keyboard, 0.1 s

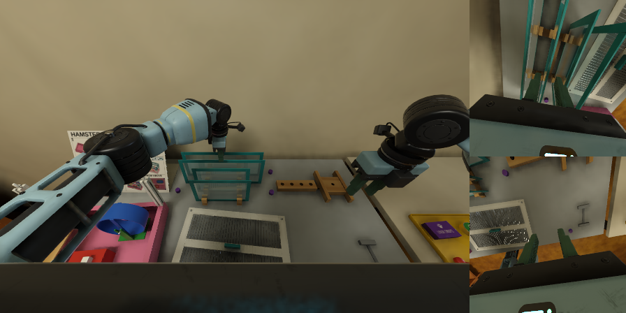R 331 352 227, 0 100 1, 100 0 0, 40. L -58 477 478, 0 100 -3, 0 -3 -100, 28. Base. Head 0 45. Camera 1435, 0 71 71, 100 0 0

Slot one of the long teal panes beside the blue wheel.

L> d1 f8
